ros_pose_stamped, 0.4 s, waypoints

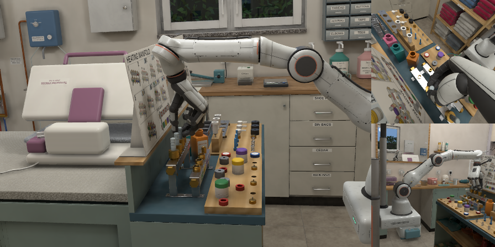R 733 -83 1040, 39 -6 -92, -85 -41 -34, 10, tips 21 52 176, 33 80 177, 9 86 178, -14 60 80, -31 59 72. Base. Camera 450 1349 1435, 17 -95 -25, -98 -17 -5
pose: {position: {x: 0.7329, y: -0.0830, z: 1.0403}, orientation: {x: -0.819, y: 0.536, z: -0.186, w: 0.084}}
gripper: {position: 0.0096}
thumb: {thumb_x: 0.0211, thumb_y: 0.0520, thumb_z: 0.1760}
index: {index_x: 0.0330, index_y: 0.0800, index_z: 0.1767}
middle: {middle_x: 0.0092, middle_y: 0.0857, middle_z: 0.1783}
ring: {ring_x: -0.0144, ring_y: 0.0603, ring_z: 0.0795}
little: {little_x: -0.0311, little_y: 0.0593, little_z: 0.0721}
base: {forward: 0.0000, left: 0.0000, turn_left: 0.000}

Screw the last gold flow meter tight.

pose: {position: {x: 0.7324, y: -0.0833, z: 1.0398}, orientation: {x: -0.818, y: 0.537, z: -0.186, w: 0.087}}
gripper: {position: 0.0000}
thumb: {thumb_x: 0.0221, thumb_y: 0.0572, thumb_z: 0.1751}
index: {index_x: 0.0331, index_y: 0.0790, index_z: 0.1769}
middle: {middle_x: 0.0088, middle_y: 0.0828, middle_z: 0.1773}
ring: {ring_x: -0.0143, ring_y: 0.0616, ring_z: 0.0792}
little: {little_x: -0.0303, little_y: 0.0586, little_z: 0.0729}
base: {forward: 0.0002, left: -0.0001, turn_left: 0.001}
